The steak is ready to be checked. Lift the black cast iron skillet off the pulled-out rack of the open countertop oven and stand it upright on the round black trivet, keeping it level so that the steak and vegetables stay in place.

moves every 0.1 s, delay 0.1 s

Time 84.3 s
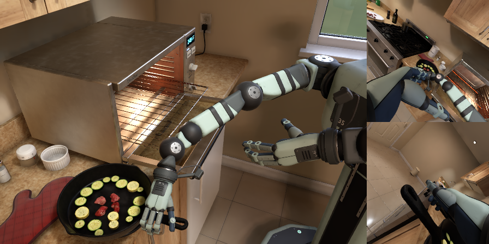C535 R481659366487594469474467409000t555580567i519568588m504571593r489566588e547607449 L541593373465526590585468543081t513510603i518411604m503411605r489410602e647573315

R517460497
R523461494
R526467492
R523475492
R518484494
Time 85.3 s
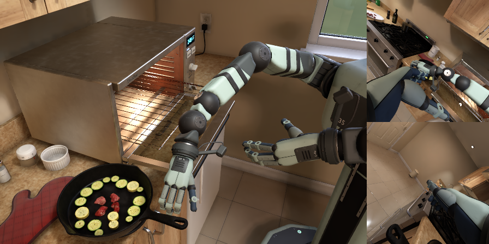C535 R494638361487594469475466409000t555580567i519568588m504571593r489566588e550583452 L541593373465526590585468543081t513510603i518411604m503411605r489410602e647573315

R502499502
hold
hold
hold
hold
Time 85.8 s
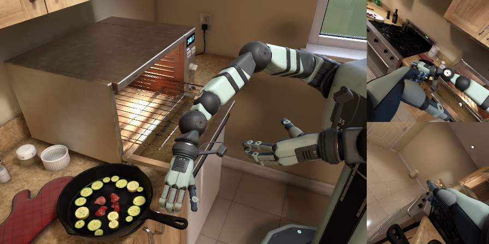C535 R495638361487594469475466409000t555580567i519568588m504571593r489566588e550583452 L541593373465526590585468543081t513510603i518411604m503411605r489410602e647573315

hold
hold
hold
hold
hold
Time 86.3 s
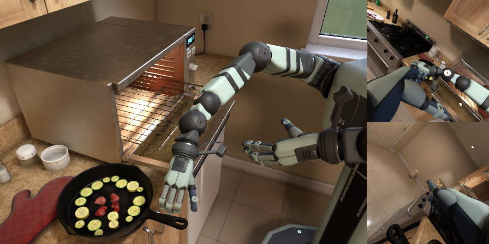C535 R494638361487594469475466409000t555580567i519568588m504571593r489566588e550583452 L541593373465526590585468543081t513510603i518411604m503411605r489410602e647573315

done
